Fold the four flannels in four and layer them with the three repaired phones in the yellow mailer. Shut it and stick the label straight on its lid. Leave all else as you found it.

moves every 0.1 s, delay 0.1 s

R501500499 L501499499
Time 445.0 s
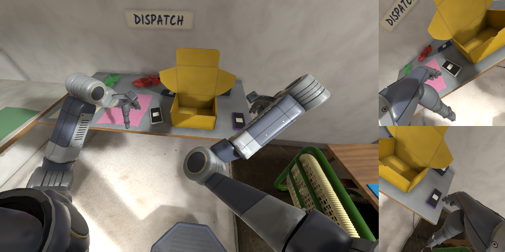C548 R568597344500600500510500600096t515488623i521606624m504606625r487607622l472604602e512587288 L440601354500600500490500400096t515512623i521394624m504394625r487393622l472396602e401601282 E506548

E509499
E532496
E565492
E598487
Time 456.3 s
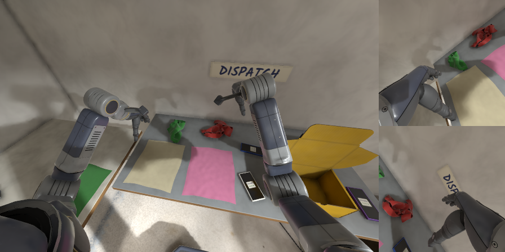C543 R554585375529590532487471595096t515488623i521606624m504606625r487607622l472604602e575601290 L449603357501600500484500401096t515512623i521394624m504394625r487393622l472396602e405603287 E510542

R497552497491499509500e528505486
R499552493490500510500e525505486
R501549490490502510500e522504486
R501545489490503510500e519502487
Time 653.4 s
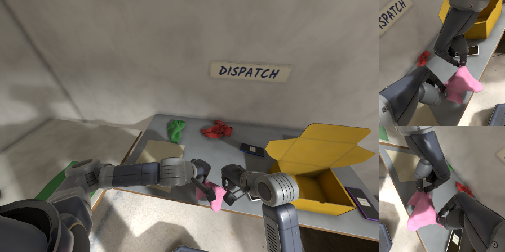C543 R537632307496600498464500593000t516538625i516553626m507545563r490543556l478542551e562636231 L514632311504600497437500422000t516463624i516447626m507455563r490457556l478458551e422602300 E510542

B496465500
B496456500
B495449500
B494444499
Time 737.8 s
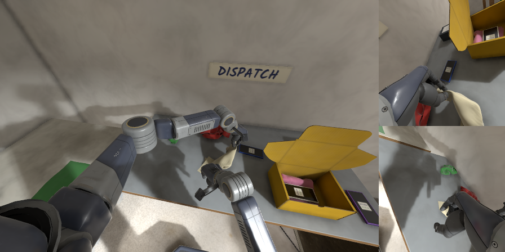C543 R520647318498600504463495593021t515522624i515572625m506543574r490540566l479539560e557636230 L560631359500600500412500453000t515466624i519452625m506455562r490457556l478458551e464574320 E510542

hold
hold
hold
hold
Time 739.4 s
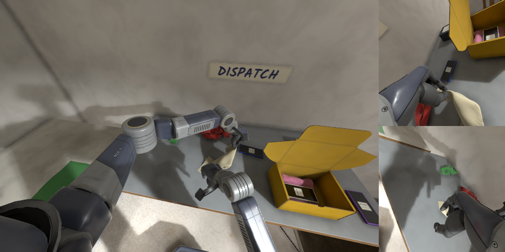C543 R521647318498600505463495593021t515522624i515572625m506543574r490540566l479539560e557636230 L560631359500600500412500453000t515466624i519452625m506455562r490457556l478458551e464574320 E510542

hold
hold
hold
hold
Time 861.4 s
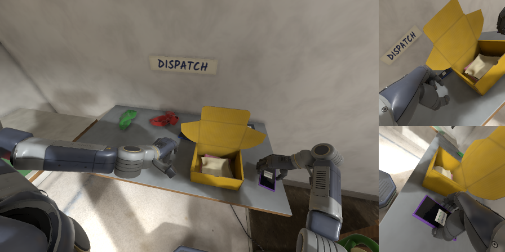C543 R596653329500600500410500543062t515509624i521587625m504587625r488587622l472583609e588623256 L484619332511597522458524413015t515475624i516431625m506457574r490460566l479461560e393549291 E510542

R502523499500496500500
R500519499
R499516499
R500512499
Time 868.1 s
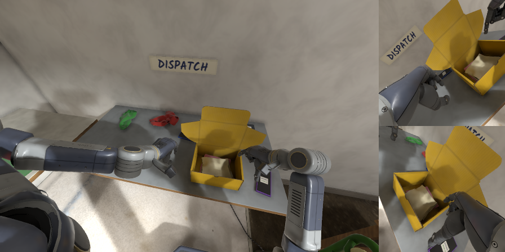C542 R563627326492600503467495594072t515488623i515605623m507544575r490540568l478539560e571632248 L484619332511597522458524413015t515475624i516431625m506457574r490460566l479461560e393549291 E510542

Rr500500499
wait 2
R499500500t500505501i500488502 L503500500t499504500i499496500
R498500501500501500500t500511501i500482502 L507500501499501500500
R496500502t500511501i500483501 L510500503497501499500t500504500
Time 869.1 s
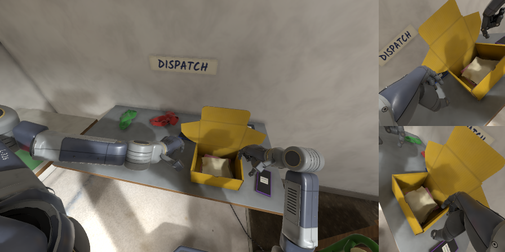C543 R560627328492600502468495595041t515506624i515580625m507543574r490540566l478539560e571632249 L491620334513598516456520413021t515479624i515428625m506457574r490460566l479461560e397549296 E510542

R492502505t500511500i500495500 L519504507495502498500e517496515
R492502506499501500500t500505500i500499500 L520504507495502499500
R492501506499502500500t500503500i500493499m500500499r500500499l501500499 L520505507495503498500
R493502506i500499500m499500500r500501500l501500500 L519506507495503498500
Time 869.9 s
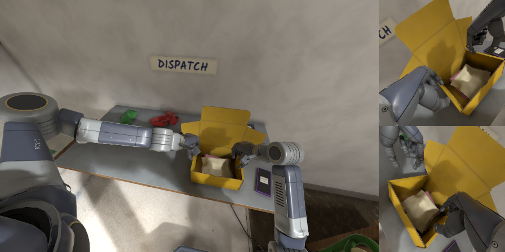C543 R553629334492600501472497596016t516524624i516567625m506543573r490540565l479539559e570631252 L509626341519598498449508414021t515479624i515428625m506457574r490460566l479461560e413549309 E510542

R493506508499501499500m500500501r500500501l500500501 L519509506497500500500
R494508508 L520512505497500500500
R494509508499500500500 L520513504497500500500
R493510508 L519514504497500499500
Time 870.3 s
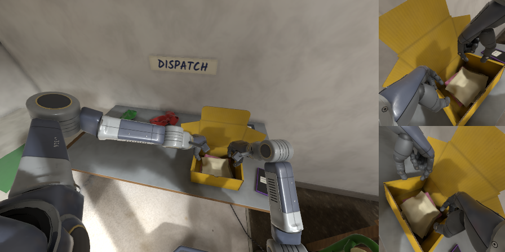C543 R550633338493600499472499596021t515522624i515572625m506544574r490540566l479539560e570631254 L518631344519598493449504414021t515479624i515428625m506457574r490460566l479461560e422553314 E510542

R494511508499501500500 L517515504498500499500e520511509
R495512507 L514515504498500500500e517509507
R497513506 L512516504497500500500e516511506
R498514505 L508517504e510512504
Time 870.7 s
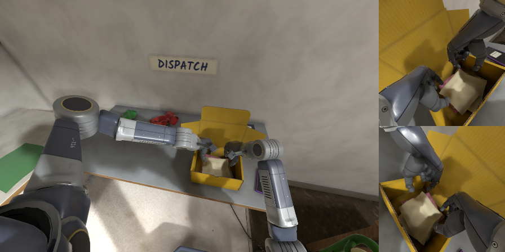C543 R547638342493600498473500596021t515522624i515572625m506544574r490540566l479539560e569631255 L524638346520597488449500414021t515479624i515428625m506457574r490460566l479461560e429557318 E510542

R499515503499500499500 L505517503499500499500
R500517502 L503518502
R500518502 L502519502500500500500
R500519502 L502519501
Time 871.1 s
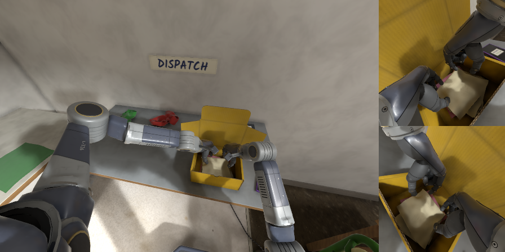C543 R547646343494600497473501596021t515522624i515572625m506544574r490540566l479539560e568631253 L526646348520597487449499414021t515479624i515428625m506457574r490460566l479461560e432563319 E510542

R500519501 L501518501
R500518501 L501517501e504512500
R500516500 L501515500e504509500
R500512500 L500511499e504507500
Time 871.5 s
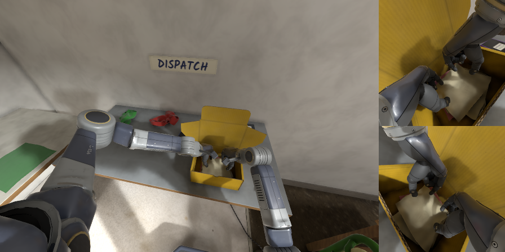C543 R547653344494600497473501596021t515522624i515572625m506544574r490540566l479539560e567633250 L527654348520597487449499414021t515479624i515428625m506457574r490460566l479461560e433568319 E510542

R500508499 L499508499
R500504499 L500504499
L500501499
hold
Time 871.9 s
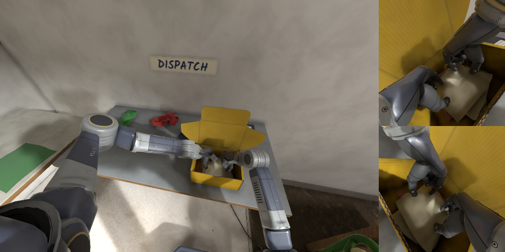C543 R547657344494600497473501596021t515522624i515572625m506544574r490540566l479539560e567633249 L527657348520597487449499414021t515479624i515428625m506457574r490460566l479461560e434571318 E510542

hold
R500501499 L500501499
R500503499 L500503499
R500504499 L500504499
R500505499 L500505499
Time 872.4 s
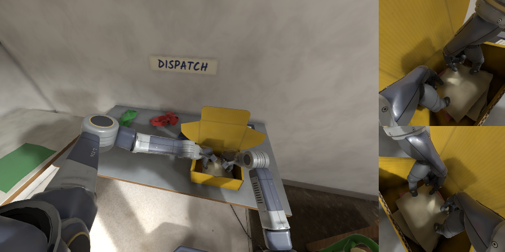C543 R547658344494600497473501596021t515522624i515572625m506544574r490540566l479539560e567633249 L527658348520597487449499414021t515479624i515428625m506457574r490460566l479461560e434572318 E510542

R500506499 L500506499
R500506499 L500506498
R500505499 L500505498
R499505499 L500505499
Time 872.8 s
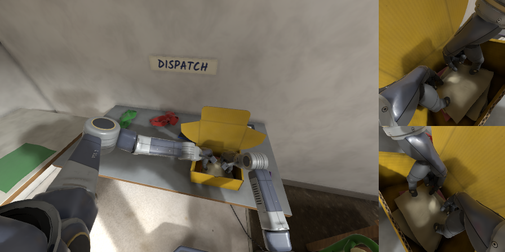C543 R547661344494600497473501596021t515522624i515572625m506544574r490540566l479539560e566633247 L527661348520597487449499414021t515479624i515428625m506457574r490460566l479461560e434575318 E510542

R499505499 L500505499
R500504499 L499504499
R500504498
R500504499
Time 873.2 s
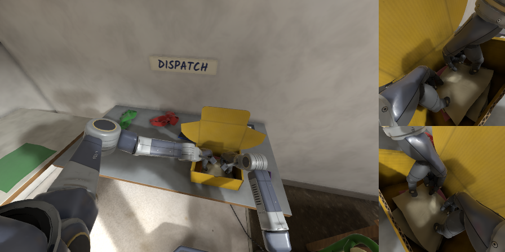C542 R548662345494600498473500596021t515521624i515572625m506543574r490540566l479539560e566633248 L527662349521597487449500414021t515478624i515428625m506457574r490460566l479461560e434576319 E510542

hold
Ri499500501 L500503499t499500500
Rt500505500i500497500 Lt499497500i500504500
Rt500506500i500496500 Lt499496500i500505500
Ri500494500
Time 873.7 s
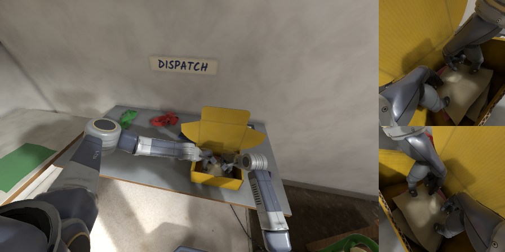C542 R548662345494600498473500596019t515523624i515571625m506543574r490540566l479539560e566633248 L527662349521597487449499414019t515477624i515430625m506457574r490460566l479461560e435575319 E510542

Rt500505500i500495500 Li500505500
Rt500505500i500495500 Lt500497500i500505500
Rt500505500i500494500 Lt499497500i500505500
Rt500506500i500494500 Lt499496500i500506500
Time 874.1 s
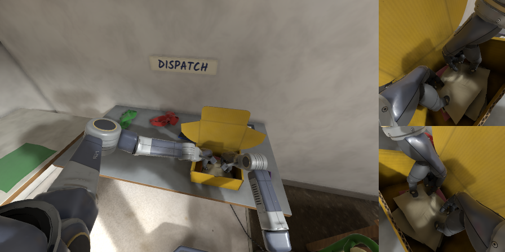C542 R548662345494600498473500596014t515527625i515567626m506543574r490540566l479539560e566633248 L527662349521597487449499414014t516475624i515435626m506457574r490460566l479461560e435575319 E510542

R500504498t500506500i501493500 Li500506500
Rt500506499i501492499 Lt499496500i500506500
Rt500507499i501491499 L499503500t499496500i501507499
Rt500508499i501495499 Lt499496500i501507499
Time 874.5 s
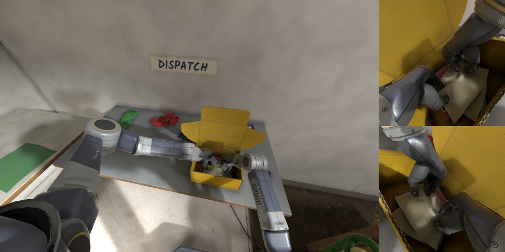C542 R547662345493600498473500596008t515530625i515563626m506543574r490540566l479539560e566633248 L527662349521597487449499414010t516473624i515440626m506457574r490460566l479461560e435575319 E510542

Ri500497499 Lt499495500i501507499
Lt499495500i501506500
Rt500505500 Lt499495500i501506500
Rt499506500 Lt499494500i501506499
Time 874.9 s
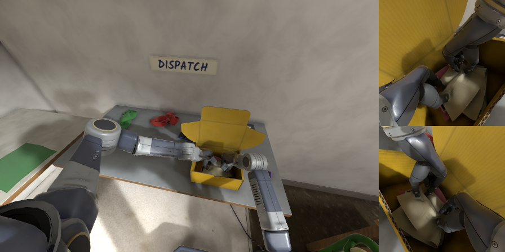C542 R547662345493600498473500596003t515535625i515562626m506544574r490540566l479539560e566633248 L527662349521597487449499414003t516470625i516445626m506457574r490460566l479461560e435575319 E510542

Lt499494500i501508498
Rt500505498i501495499 Lt499495499
Rt501510496i502489497m500500498r500500498l500500498 Lt499490497i501510497m500500498r500499498l500499498
Rt501514495i502485496m500500497r500500497l501500497 Lt500486495i502514494m500500497r500500497l500500497
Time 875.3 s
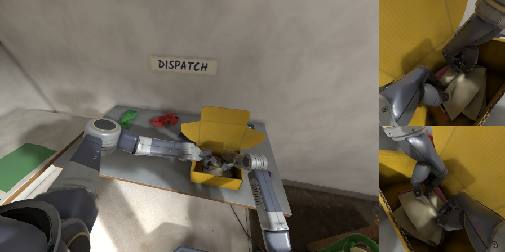C542 R547662345493600498473500596000t515537625i516561626m506544574r490540566l479539560e566633248 L527662349521597487449499414001t516469625i517448626m506457574r490460566l479461560e435575319 E510542

Rm500500497 Lt500485495i503515494m500500497l501500497
Rm500500497r500500497l501501497 Lm500500497r500500497l501500497
R500503499500501500500m500500497r500500497 Lt500486496m500500497r500500497
Rm500500497l500500498 L498503500m500500497l500500498
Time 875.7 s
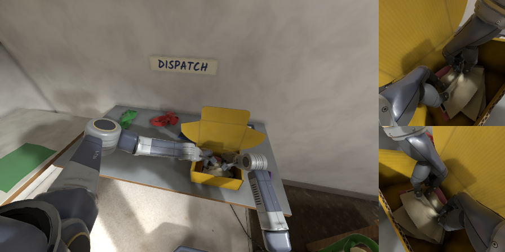C542 R547662345493600498474500596000t516540624i516556625m506544570r490540562l479540556e566633248 L527662349521597487449500414000t517467625i520451625m506456570r491460562l479461556e435575319 E510542

Rm500500497r500500497l500500498 Lm500500497r500500497l500500498
Rm500500497l500500498 Lm500500497l500500498
Rm500500497r500500497l500501498 Lm500500497r499500497l500499498
Rm500500497l500501498 Li499512495m500500497r499499498l500499498
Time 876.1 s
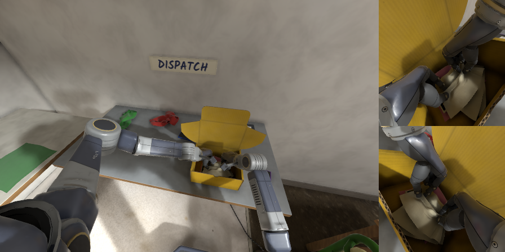C542 R547662345493600498474500597000t516540624i516556625m506544567r491540559l479540553e566633248 L527662349521597487449500414000t517467625i520451625m506456566r491460559l479460553e435575319 E510542

Rm500500497r499501498l500501498 Lm500500497
Lm500499498r500499499l500499499
Rm500501498l500501499 Lm500499498r500499499l500499499
Rr500501499 L498503500m500499499
Lr500499499l500499499
Rr500502499 Lr500499499
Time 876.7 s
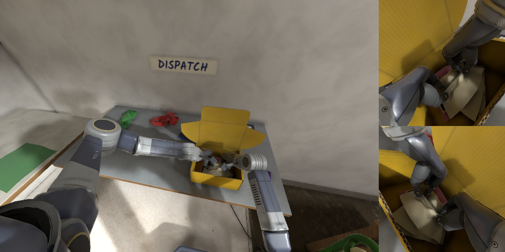C542 R547662345493600498474500597000t516540624i516556625m507545563r490541557l478542551e566633248 L527662349521597487449500414000t516467625i517451625m506455563r490459557l478459551e435575319 E510542

hold
R501502499 Lr500498499
R501500499 L498501500
R500498499 L498498500
R500494499 L498494501
R501490499 L499491500
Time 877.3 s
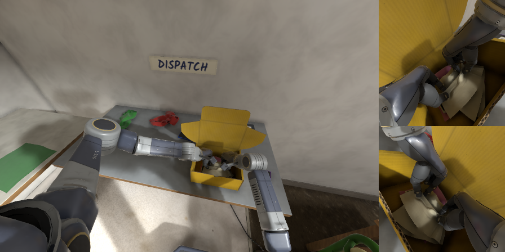C542 R547661345493600498474500597000t516540624i516556625m507545563r490542556l478542551e566633248 L527661348521597487449499414000t516467625i517451625m506455563r490457556l478458551e434575318 E510542

R501489499 L499489499e501490502
R501488499 L499488499e501489502
R500488499 L500489499e499490501
R500489499 L499489500e500491501
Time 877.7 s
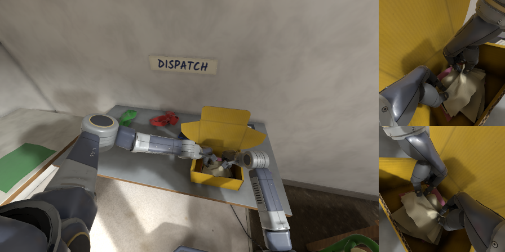C543 R547657344493600498474501597000t516540624i516556625m507545563r490542556l478542551e567633249 L527657348520597487449499414000t516467624i517451625m506455563r490457556l478458551e434571319 E510542

R500490499 L499490500e500491501
R501489499 L499490500
R501491499 L500491499
R500493499 L500493499
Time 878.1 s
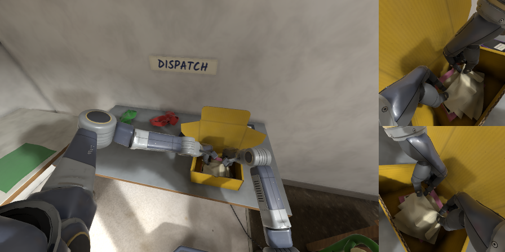C543 R547652344493600498474500597000t516540624i516556625m507545563r490542556l478542551e567632250 L527653349520597487449500414000t516467624i517451625m506455563r490457556l478458551e433568319 E510542

R500496499 L499496499
hold
hold
hold
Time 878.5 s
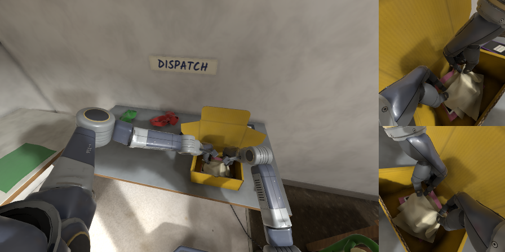C543 R547651344493600498474500597000t516540624i516556625m507545563r490542556l478542551e567632251 L527651349520597487449500414000t516467624i517451625m506455563r490457556l478458551e433566319 E510542

R501495499 L500495499
R501490498501500501500 L500490498501499500500
R500485497502500502500 L499485497502499500500
R500481497502500502500 L499481496502499499500
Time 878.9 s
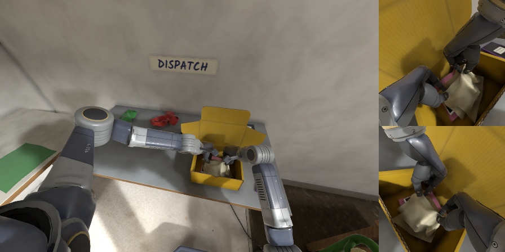C543 R547648344492600499474499597000t516540624i516556625m507545563r490542556l478542551e568632251 L527648348521597488450500414000t516467625i517451625m506455563r490457556l478458551e433565319 E510542

R500477497502500503500 L499476496503498499500e495486500
R500475496502501503500 L499475496503498500500
R501474496502501503500 L500474496503498500500
R500474496502500503500e508495509 L500474495503498499500
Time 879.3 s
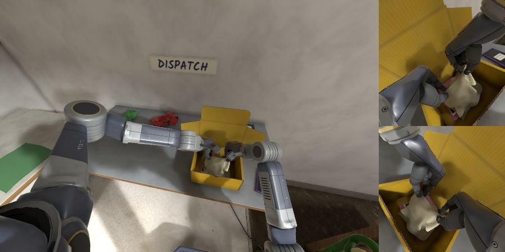C543 R547638343488599502475495597000t516540624i516556625m507545563r490542556l478542551e568631253 L527638348522597493452504412000t516467624i517451625m506455563r490457556l478458551e430560318 E510542

R499474495503500502500 L499474495504499499500
R499474495505500500500 L499474495505500499500
R499474494506500499500 L499474494506500499500e495485497
R499474494506500499500 L498474494506500499500
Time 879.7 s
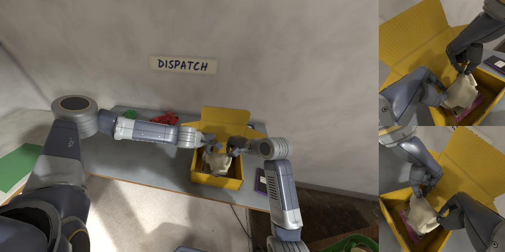C543 R547626341486599508475489596000t516541624i516556625m507545563r490542556l478542551e571630255 L526626346523597500454511412000t516467624i517451625m506455563r490457556l478458551e427555317 E510542

R499475494506500499500 L498474494506500500500
R499475494506500499500 L499475494506500500500
R499475494506500499500 L499475494507500499500
R498475494506500499500 L498474494507500499500e495487496
